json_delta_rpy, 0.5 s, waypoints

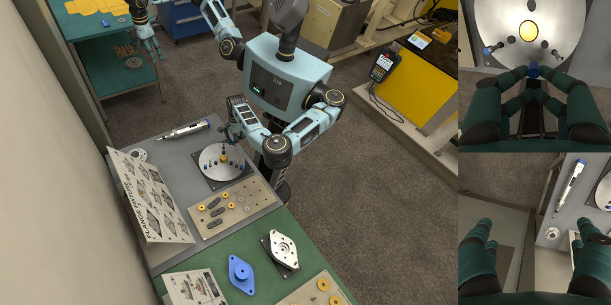R 329 -494 396, 0 0 -100, 0 100 0, 112, tips 19 -66 131, 19 66 131, -19 66 131, -19 -66 131. L 232 -62 116, 0 2 -100, -16 -99 -2, 10, tips 19 12 131, 19 -14 131, -19 -7 128, -19 5 128. Base. Camera 845 428 1079, -45 -38 -81, -69 72 5

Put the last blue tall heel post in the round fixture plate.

{"right": {"position": {"x": -0.2, "y": -0.1, "z": 0.0}, "rotation": {"roll": 0.0, "pitch": -0.1, "yaw": 0.0}}, "left": {"position": {"x": -25.9, "y": -63.5, "z": -61.5}, "rotation": {"roll": -0.9, "pitch": 0.0, "yaw": 0.9}, "grip": 0.00, "thumb": {"thumb_x": -0.4, "thumb_y": -10.5, "thumb_z": -4.5}, "index": {"index_x": 1.0, "index_y": 17.0, "index_z": -7.0}, "middle": {"middle_x": 0.0, "middle_y": 7.9, "middle_z": -3.9}, "ring": {"ring_x": 0.0, "ring_y": -8.2, "ring_z": -4.4}}}
